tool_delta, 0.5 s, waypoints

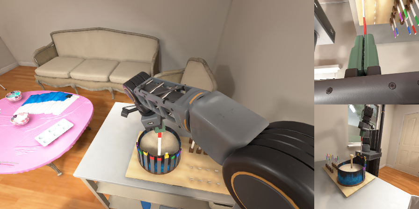R 9 414 338, 32 95 -1, 3 0 100, 1. Base. Camera 1573, 0 66 75, 100 0 0

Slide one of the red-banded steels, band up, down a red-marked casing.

R543501631500500500499 B500500500
